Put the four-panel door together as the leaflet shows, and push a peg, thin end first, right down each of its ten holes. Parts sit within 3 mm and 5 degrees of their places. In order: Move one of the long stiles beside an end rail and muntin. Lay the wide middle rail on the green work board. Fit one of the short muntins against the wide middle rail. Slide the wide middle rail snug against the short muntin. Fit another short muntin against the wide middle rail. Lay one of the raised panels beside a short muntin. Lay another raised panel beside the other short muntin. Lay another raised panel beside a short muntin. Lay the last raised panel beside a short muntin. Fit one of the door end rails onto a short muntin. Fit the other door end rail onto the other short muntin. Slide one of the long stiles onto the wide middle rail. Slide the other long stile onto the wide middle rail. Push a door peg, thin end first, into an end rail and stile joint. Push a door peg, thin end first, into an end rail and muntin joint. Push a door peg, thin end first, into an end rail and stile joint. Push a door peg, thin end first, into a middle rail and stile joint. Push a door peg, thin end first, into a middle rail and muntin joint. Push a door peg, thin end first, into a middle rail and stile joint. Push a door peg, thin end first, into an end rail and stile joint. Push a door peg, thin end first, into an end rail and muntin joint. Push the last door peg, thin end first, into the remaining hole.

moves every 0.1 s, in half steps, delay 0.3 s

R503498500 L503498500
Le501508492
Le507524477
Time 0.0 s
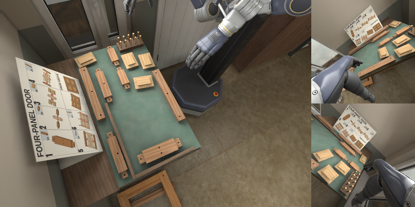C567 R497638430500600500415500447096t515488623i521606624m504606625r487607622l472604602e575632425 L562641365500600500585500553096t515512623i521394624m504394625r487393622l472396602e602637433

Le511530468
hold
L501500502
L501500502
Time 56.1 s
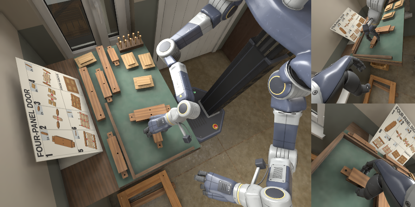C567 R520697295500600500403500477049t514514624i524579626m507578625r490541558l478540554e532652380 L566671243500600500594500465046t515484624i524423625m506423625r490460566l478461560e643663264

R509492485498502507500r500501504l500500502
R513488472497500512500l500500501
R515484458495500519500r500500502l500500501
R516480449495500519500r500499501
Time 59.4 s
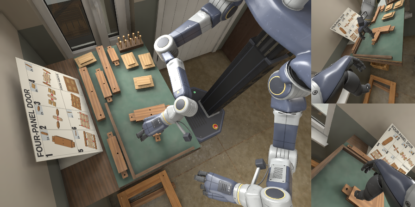C567 R512687290491600497407490464065t515507624i524587626m507587625r490540566l479539560e527648383 L566671243500600500594500465046t515484624i524423625m506423625r490460566l478461560e643663264

R487496536502448499500e486500562
R488498533502452499500e488498553
R489498532503454498500e491496543
R487500536503450498500e493494539
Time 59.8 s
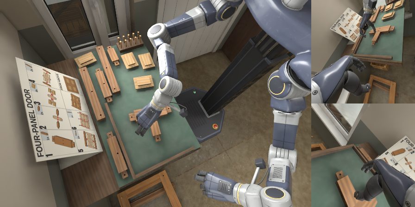C567 R509686299495600495431493427068t515505624i524588626m507588625r490540566l479539560e520649401 L566671244500600500594500465046t515484624i524423625m506423625r490460566l478461560e643663264

R486502540503444498500
R486504537502446499500
R488504533503452500500
R491506530503456500500
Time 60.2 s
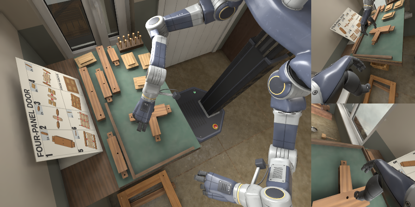C567 R507686306498600496463496407068t515505624i524588626m507588625r490540566l479539560e518648411 L566671243500600500594500465046t515484624i524423625m506423625r490460566l478461560e643663264

R492508529503458500500
R494514525503466500500
R495516517503476500500
R499512511500486500500
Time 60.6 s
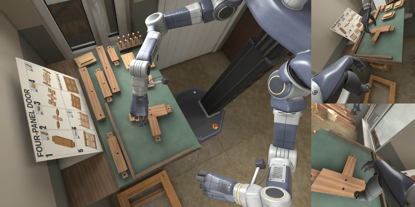C567 R503687314500600498505498400068t515505624i524588626m507588625r490540566l479539560e518648415 L566671243500600500594500465046t515484624i524423625m506423625r490460566l478461560e643663264

R499504506500494500500
hold
hold
hold
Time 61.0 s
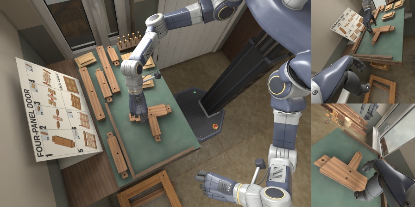C567 R502690318500600499525499403068t515505624i524588626m507588625r490540566l479539560e519649415 L566671243500600500594500465046t515484624i524423625m506423625r490460566l478461560e643663264

R501512502
R500526503e502506499
R500530503
R500526503
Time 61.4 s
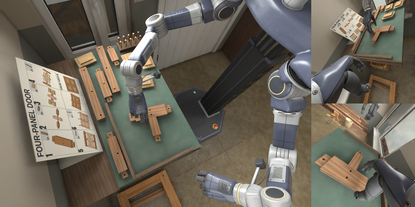C567 R502690318500600500525500403068t515505624i524588626m507588625r490540566l479539560e518649414 L566671243500600500594500465046t515484624i524423625m506423625r490460566l478461560e643663264

R502516503
hold
hold
Rt500505500i500497500m500496500
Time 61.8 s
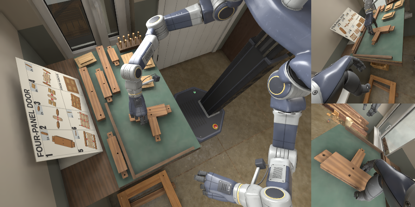C567 R502697318500600500525500403068t515505624i524588626m507588625r490540566l479539560e519651415 L566671243500600500594500465046t515484624i524423625m506423625r490460566l478461560e643663264

Ri500496500m500495500
Rt500505500i500496500m500495500
Rt500505500i500496500m500495500
Ri500496500m499500500
Rt500504500i500495500m500501500
